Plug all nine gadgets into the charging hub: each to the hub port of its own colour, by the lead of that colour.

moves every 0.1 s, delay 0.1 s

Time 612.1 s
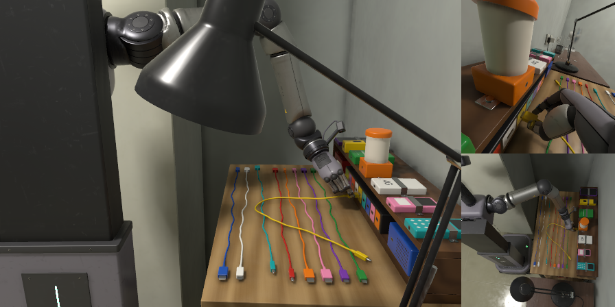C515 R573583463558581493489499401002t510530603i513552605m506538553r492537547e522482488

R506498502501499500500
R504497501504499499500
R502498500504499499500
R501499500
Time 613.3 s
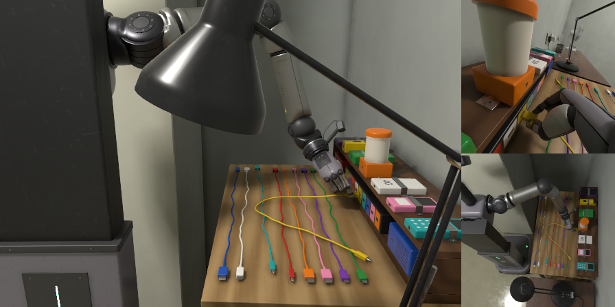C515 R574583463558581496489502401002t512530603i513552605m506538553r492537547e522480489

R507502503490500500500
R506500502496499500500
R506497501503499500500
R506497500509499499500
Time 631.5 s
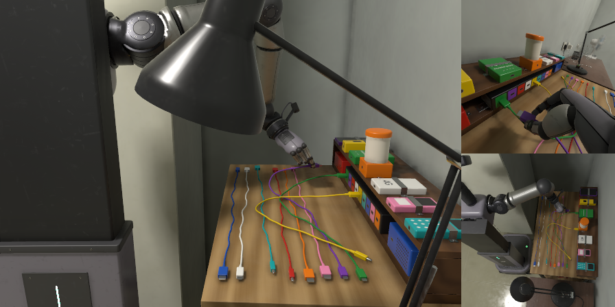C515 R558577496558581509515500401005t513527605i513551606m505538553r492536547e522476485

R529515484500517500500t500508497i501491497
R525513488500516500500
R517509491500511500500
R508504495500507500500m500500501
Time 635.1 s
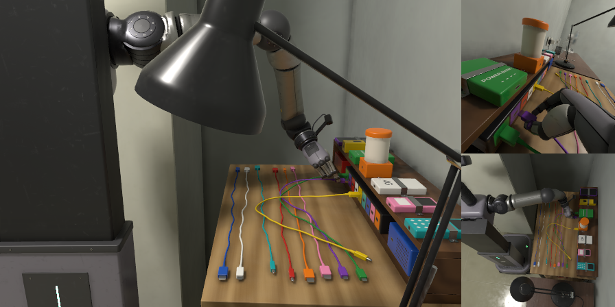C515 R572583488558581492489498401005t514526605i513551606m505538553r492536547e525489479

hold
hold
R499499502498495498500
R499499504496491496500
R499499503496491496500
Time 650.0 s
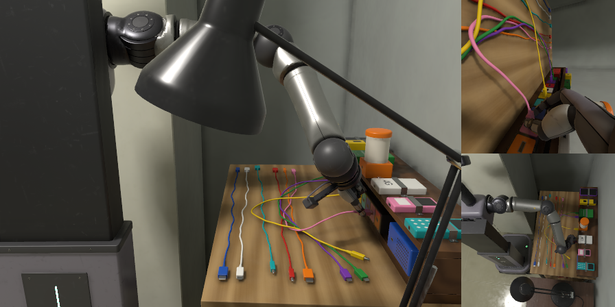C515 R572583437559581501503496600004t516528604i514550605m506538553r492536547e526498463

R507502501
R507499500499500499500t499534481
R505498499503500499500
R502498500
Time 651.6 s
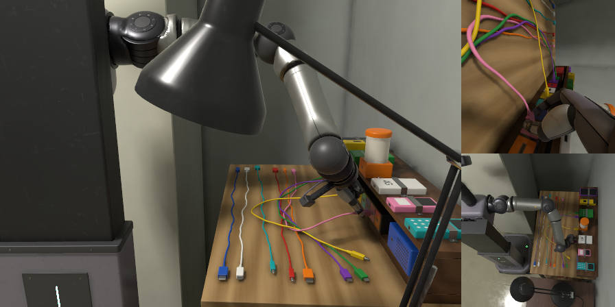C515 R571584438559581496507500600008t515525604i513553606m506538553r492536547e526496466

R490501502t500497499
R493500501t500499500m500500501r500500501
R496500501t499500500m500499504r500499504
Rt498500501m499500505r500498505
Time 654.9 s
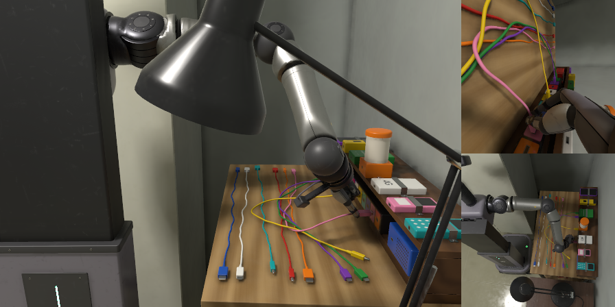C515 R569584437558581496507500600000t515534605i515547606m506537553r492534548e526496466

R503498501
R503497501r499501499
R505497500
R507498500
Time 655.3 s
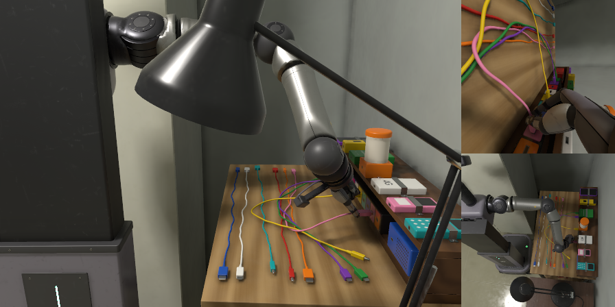C515 R569584437558581496507500600000t515534605i514547606m505538553r491535547e526496466

R509498499
R511499498
R513499498
R514499498
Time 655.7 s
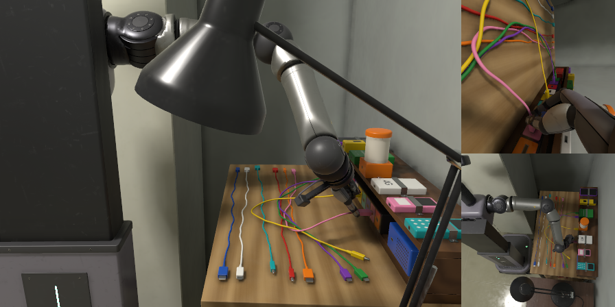C515 R569583437558581496507500600000t516534605i515547606m505538553r491536547e526497466

R511500498
R510500499
R505500501
R501500503
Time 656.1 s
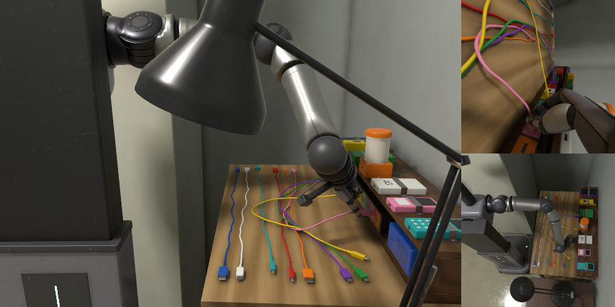C515 R570583437558582496507500600000t516534605i515547606m505538553r491536547e526497465

R500500503
hold
hold
R501499502500500499500
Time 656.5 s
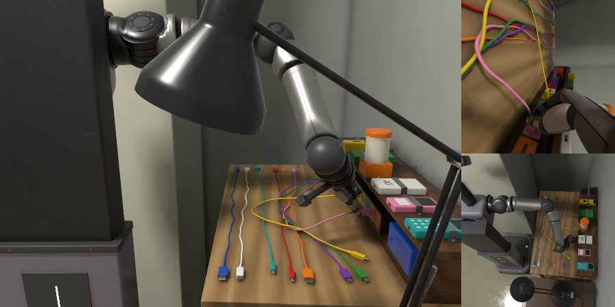C515 R569583437558581496507500600000t515534605i514547606m505538553r491536547e526496466

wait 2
R500499502t499515493i502482492
R500499501t499505497i501493496m500499504r501499503
Rt498493499i499505499m500500505r500500506
R498498501t497489500i497510499m500498507r500498508
R494489501t497488500i498511500m500499506
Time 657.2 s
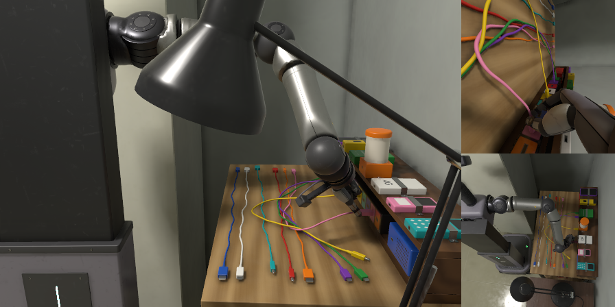C515 R570583437559581496507500600000t515532604i515547605m506537556r491535550e526496466

R488479501500501500500t498490500i498510500m500500505
R481474496499507503500t500497500i499503500m500500502
R477475489498514507500m500501501e498479517
R475482480496524512500t501502500i500498500
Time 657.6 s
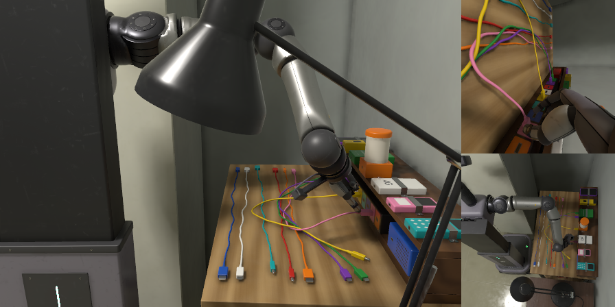C515 R567579437558581495509500600014t512520604i513558605m506536562r491534555e526493469

R474489472495533516500t500501500
R474495465494539518500
R473498463494543517500
R473500462495545511500
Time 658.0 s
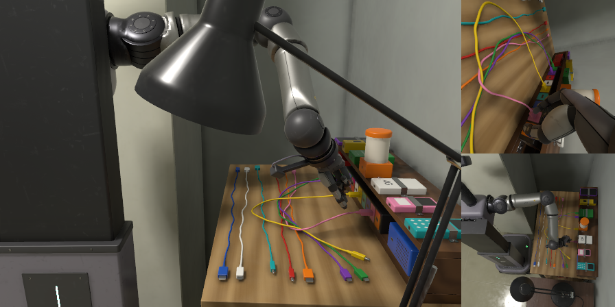C515 R558575429540588475538508592012t513522604i513557605m506537562r491534555e525487474

R473502463495546505500
R474504464494546497500
R474506466493545491500
R475507467492544486500
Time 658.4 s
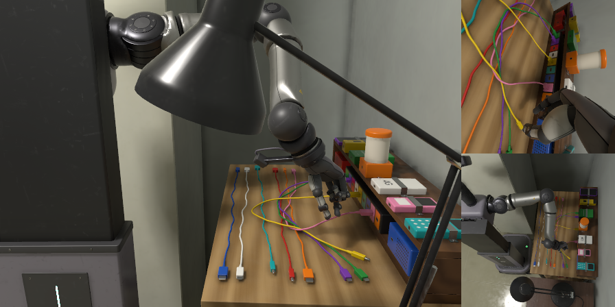C515 R549575416515589457576517562013t513521604i513557605m506537562r491534555e525486476

R475509468492543485500
R475511468492539486500
R477514470493533488500
R479518474495522491500
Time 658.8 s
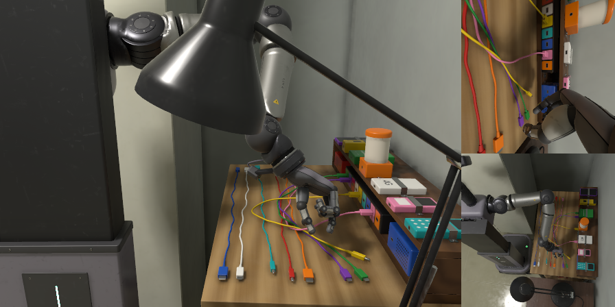C515 R541578405504583445598507519013t513521604i513557605m506537562r491534555e525487475

R483520478
R488516485
R493509492
hold
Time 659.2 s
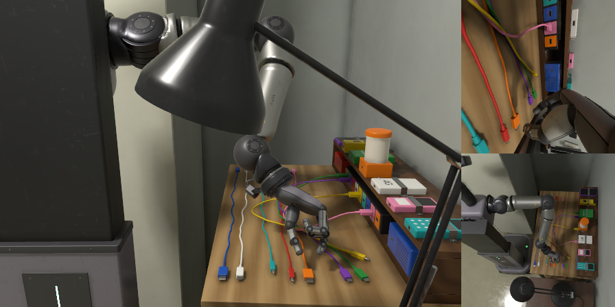C515 R536584397500581441600500499013t513521604i513557605m506537562r491534555e526493469

hold
hold
hold
R499506500500501500500
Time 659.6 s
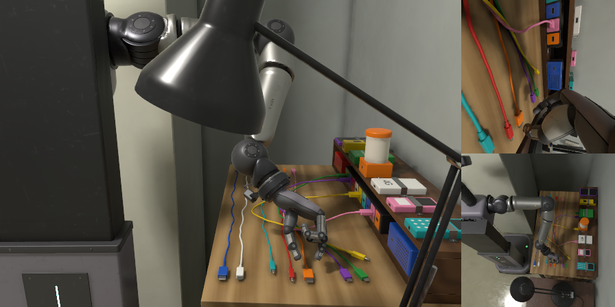C515 R535585396500581441600500499013t513521604i513557605m506537562r491534555e526495468

R499512500
R500517501
R500518501
R499513501
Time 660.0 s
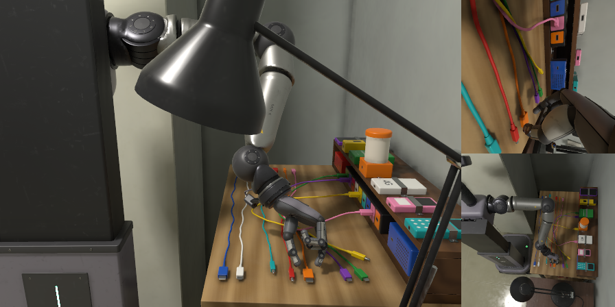C515 R535589396499581441600500498013t513521604i513557605m506537562r491534555e526496467

R499507501
hold
hold
hold
R500501501t500503500i500497500
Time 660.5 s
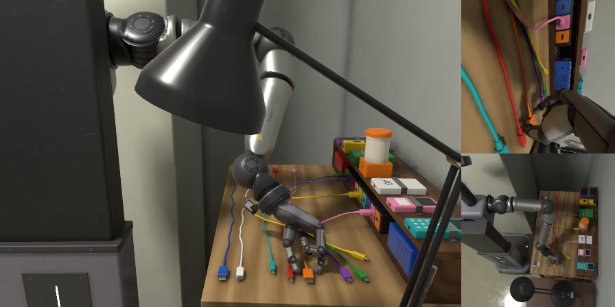C515 R535592396499581441600500498012t513522604i513557605m506537562r491534555e526498465

R500502500501501500500t500504500i500496500
Ri500496500
Rt500504500i500496500
R498501500500500501500i501495500
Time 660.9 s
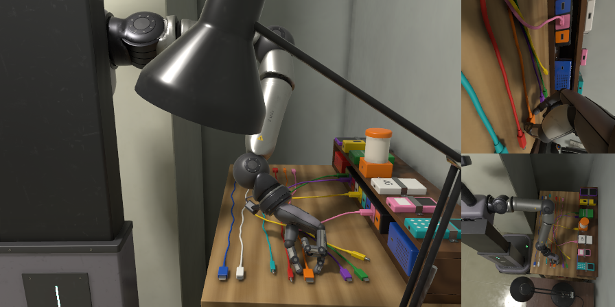C515 R535592396499581441600500498008t512525604i513554605m506537562r491534555e526498465

R498499500t501504500i501494500
R496489500500498501500t501500500i501497499
R492477500500495500500t501506498i501491497m500500499r500500499
R481465500499485500500t501513496i502487495m500500497r501500497
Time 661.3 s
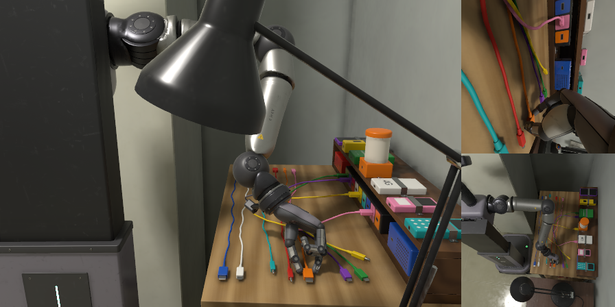C515 R535591396499581442600500499007t513525605i513552606m506537563r491534555e526498465

R469460500499474500500t501510497i501492497
R463460503500465500500t500509498i501494498m500500497
R466463506501461500500t500510497i501492497m500500497r500500498
R487471516501460500500t501511497i502490497r500500498
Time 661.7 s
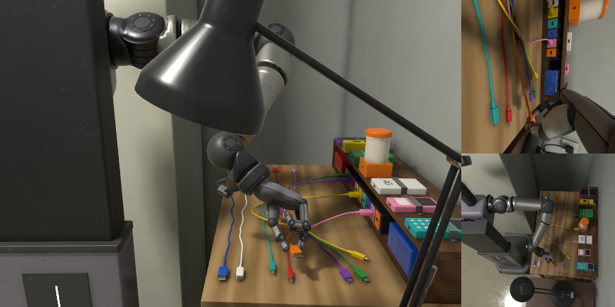C515 R527579396515580443596501526005t513527604i513552605m506537559r492534553e526497465

R512479527501460500500t501513496i502487496m500500497r500500498
R536488537500460500500t501514495i502486495r500500498
R551494543500460499500t502516494i503484494m500500497r500500498
R557501547500460499500t502511497i502490497r500500498
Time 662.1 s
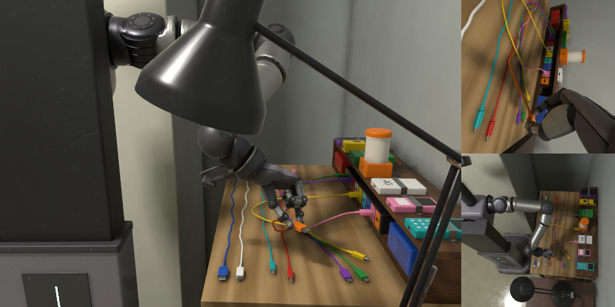C515 R532572405538581455576501565004t512527604i513551605m506537556r492534550e526498463

R558506548500460500500t501506498i501494498m500500498r500501498
R554511547500461500500m500501498
R549514544500463500500
R543516535500468500500t502509498i501492498r499501499
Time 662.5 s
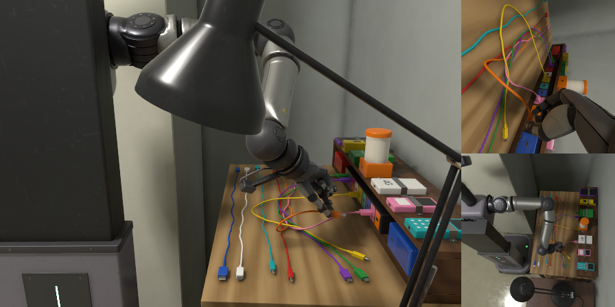C515 R551575420553581476541500591006t512526604i513552605m506538553r492535548e526495467

R537517524500473500500t502510497i501490497
R532518515500478499500t502509498i501492498r500501499
R528517509500481499500t501510497i501490497
R519511506500487499500t501506498i501493498r500501500
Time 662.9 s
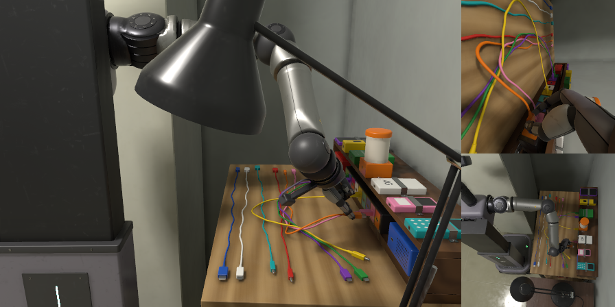C515 R563581428558581493512500599005t513527604i513552605m506538553r491536547e526497465

R510506503
hold
hold
hold
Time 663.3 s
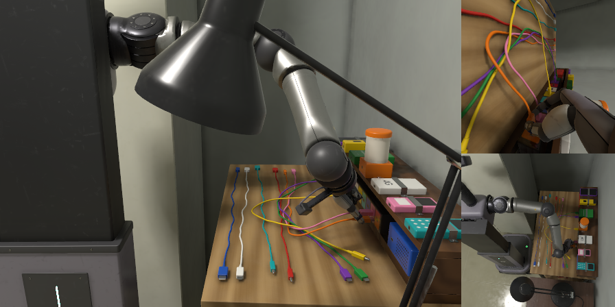C515 R567583429559581498503500600006t513526604i513552605m506538553r491536547e525500461

hold
R500499501500501500500
R501499501
R503499501
R505499501500501500500
R506499500
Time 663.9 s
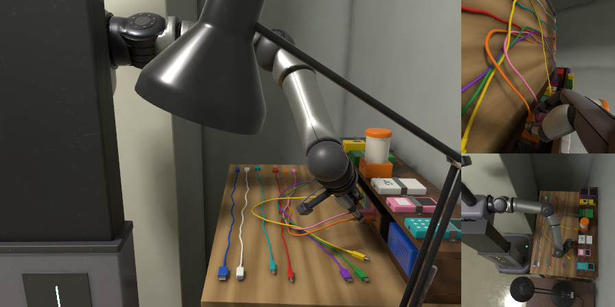C515 R568583429559581498504500600006t513526604i513552605m506538553r491536547e525500461

R505499500
hold
hold
R501499501t500508498
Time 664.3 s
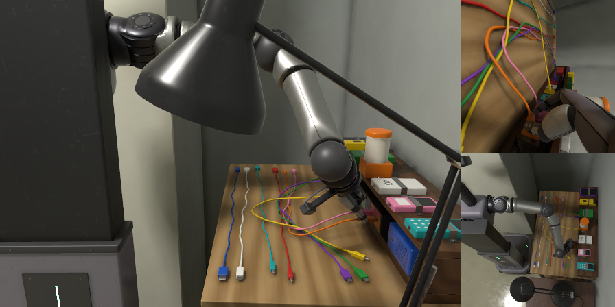C515 R569583429559581497505500600006t513526604i513552605m506538553r491536547e525500461

Rt500510497i501491497
Rt501511497i502489497
Rt501513496i502488496
R501499500502500500500t502522492i504479491m500500501
R503500499506500499500t503533483i506468481r500500501
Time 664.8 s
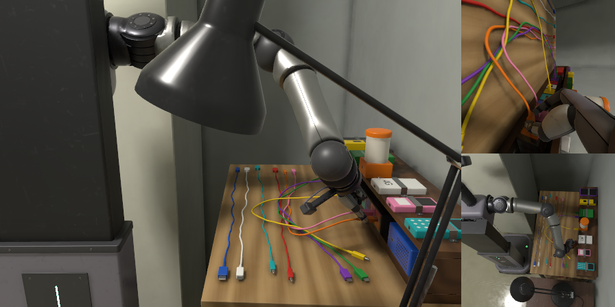C515 R570583429559581497505500600005t513527604i513551605m506538553r491536547e525500461

R504500499t504534481i507467479
R505501499500500500500t504535481i508466479
R506501500494500500500t504534481m500500499r500500499
R507501501489500500500i507466479
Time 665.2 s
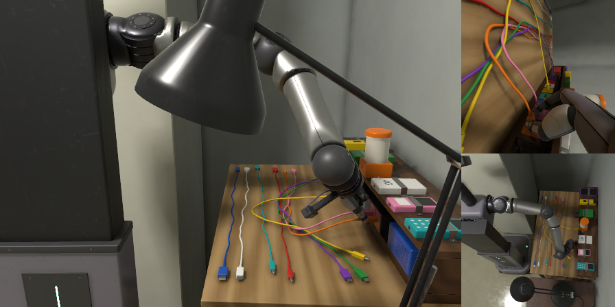C515 R570583429559581501505495600003t513528604i514551605m506538554r491536548e525502458

hold
R506498501498500500500
R506498499506500499500
R506498498510500499500
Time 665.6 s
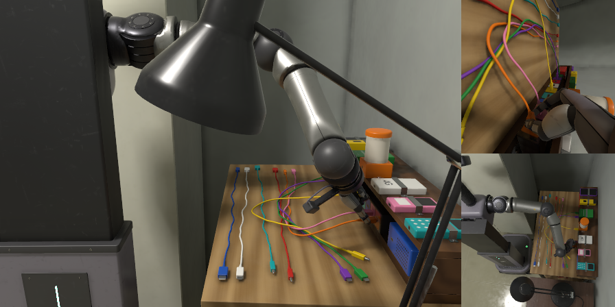C515 R571583429559581494505504600003t514528604i513551605m506538553r491536547e525500461

R504500498
R504502500501500500500
R504503501494500500500
R504503502490500500500
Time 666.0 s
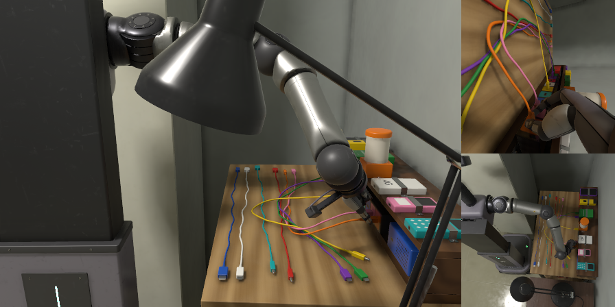C515 R572583428559581501505496600003t514528604i514551605m506538553r491536547e525502458

R504502502
R504500501499501500500
R503499500503500499500
R500499501504500499500
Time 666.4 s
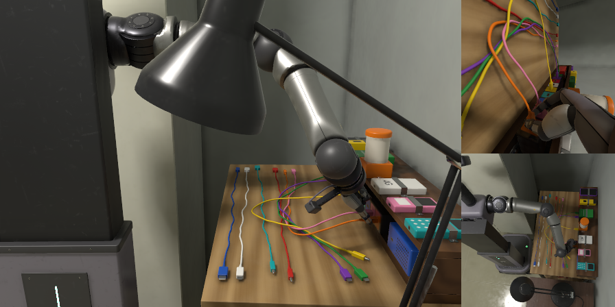C515 R572583429558581495505503600003t514528604i513551605m506538553r491536547e525500460

R499499501
hold
hold
hold
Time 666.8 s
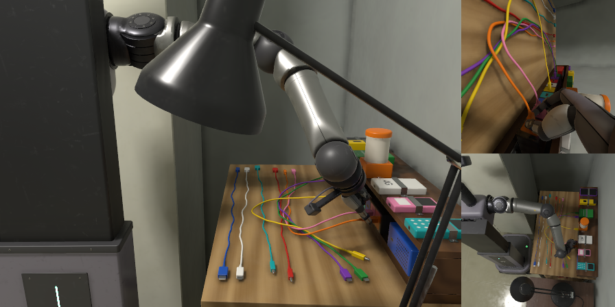C515 R571583429559581498505500600003t514528604i513551605m506538553r491536547e525501460

Rt501527487i505473486
Rt500510497i501490497
Rt500499500i500501500
Rt500498500i500502500
Rt500497500i500503500
Rt500497500i500503500
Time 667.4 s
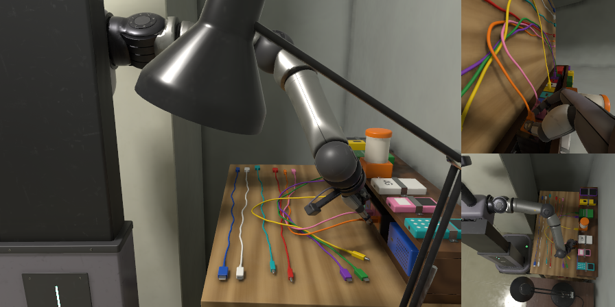C515 R572583429559581498505500600008t514525604i513553605m506538553r491536547e525501460

hold
Rt500497500i500501500m500500501r500499501
R497497500
R493489501
R488479503500501501500m500499502r500500502
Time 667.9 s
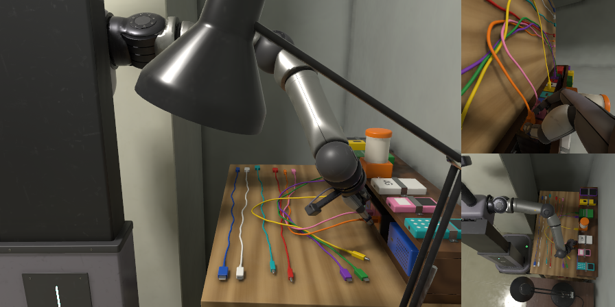C515 R572583429559581498505500600012t513522604i513555605m506538553r491536547e525501460

R483471512501505503500i500501500m500499504r500499504
R480468525503510507500m500500505r500498505
R479470546506519514500t499500500m499500505r500499505
R479473564508527520500m500500502r500500504e491456563
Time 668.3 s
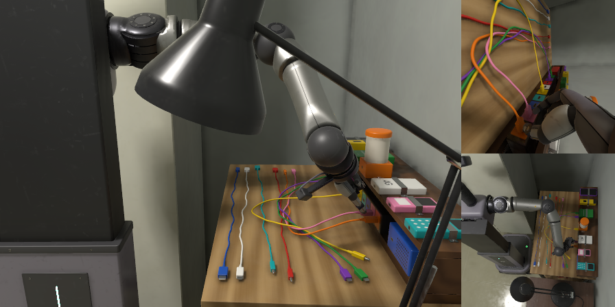C515 R567576431557582496509499600012t513521604i513556605m506537557r491534551e526496467

R479476576510532524500m500500502e482449568
R478477581511535525500m500500502
R478479582513536525500
R477483582515536525500m500500502
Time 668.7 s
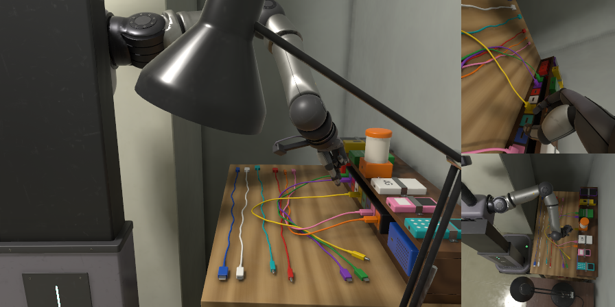C515 R561569453534594490541495591013t512521604i513556605m506537560r491534555e522481488

R477490581518536523500
R477499579521536520500
R478508577525537516500
R477516575527537514500
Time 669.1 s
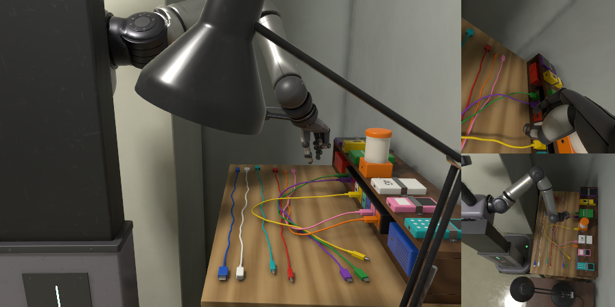C515 R553565479507600500574495567013t512521604i513556605m506537562r491534555e511466502

R477521573528536512500
R476523572528536511500
R476524572528536510500
R476524570527535509500
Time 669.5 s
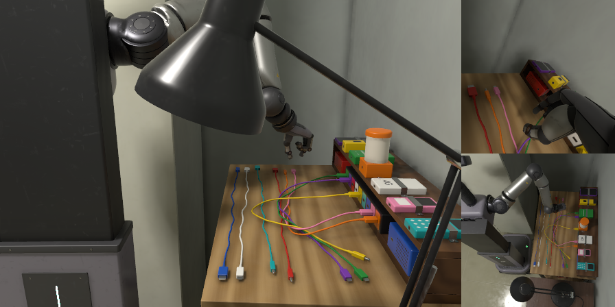C515 R546571504499595530595492530013t512521604i513556605m506537562r491534555e509463502

R478524563524531508500
R481524554519525506500
R486525543512516504500
R489524532e511531499
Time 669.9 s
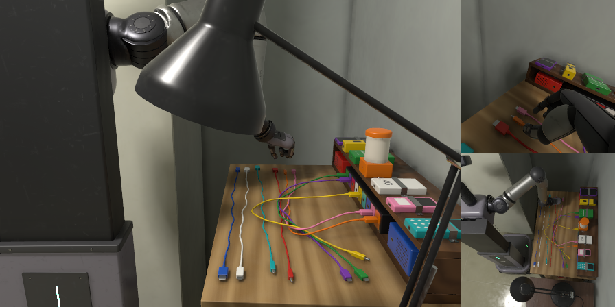C515 R540579526506584554600498493013t512521604i513556605m506537562r491534555e513471502

R493518520e507523500
R496509510501501500500
hold
hold
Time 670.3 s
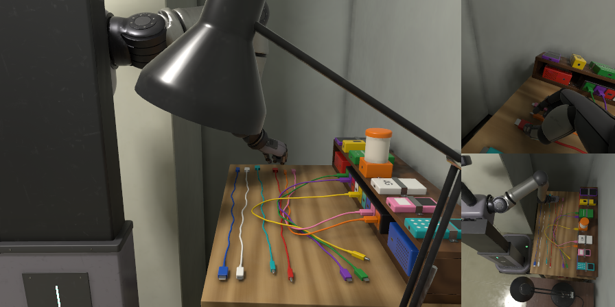C515 R537585534508581558599500486013t512521604i513556605m506537562r491534555e515479502

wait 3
R499500499
R499500498
hold
hold
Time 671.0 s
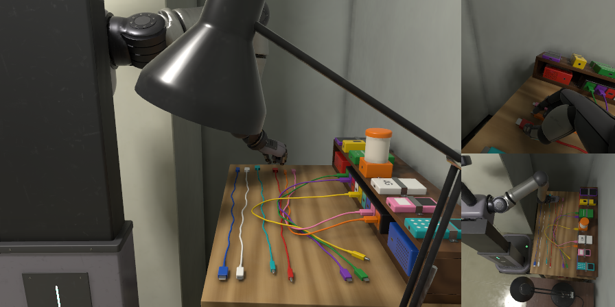C515 R537586534508581558599500486013t512521604i513556605m506537562r491534555e516479502

hold
hold
R499505500
R499511499
R499516499
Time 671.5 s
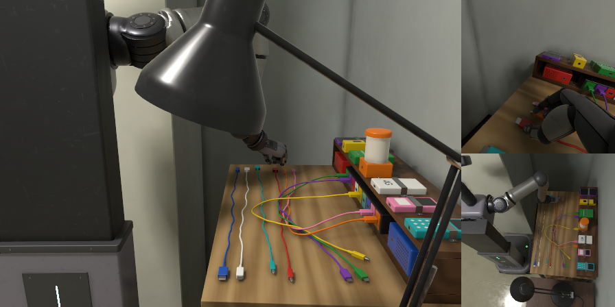C515 R537586534508581558599500486013t512521604i513556605m506537562r491534555e516479502

R499517499
R499512500
hold
R499502500
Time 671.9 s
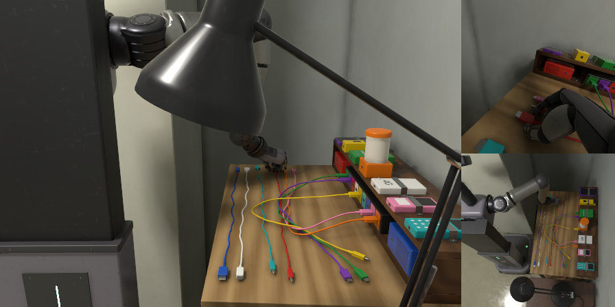C515 R537591534509581558599500486013t512521604i513556605m506537562r491534555e517485501

hold
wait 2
R499501501501501500500t500504500i500496500
R498502501
Ri500496500
